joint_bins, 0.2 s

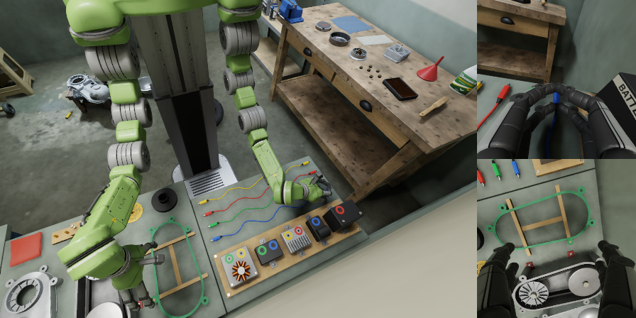R joints 13 23 49 46 118 155 117, 611 -301 160, 7 5 -100, 97 -23 6, 126, tips 18 -74 147, 18 74 147, -18 74 147, -18 -74 147. L joints -3 3 49 34 -27 -107 -132, 560 393 47, 4 87 -49, 99 4 16, 0, tips 18 3 145, 18 -5 145, -18 -8 146, -18 8 146. Torso joints 700. Base. Camera 763 -110 830, -50 24 -83, 40 92 3

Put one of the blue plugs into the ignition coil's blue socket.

128 129 127 128 128 128 128 255 128 128 128 128 128 128 128 128 128 128 128 128 131 106 152 152 149 127 143 0 128 128 128 128 128 128 128 128 128 128 128 128 128 128 128 128
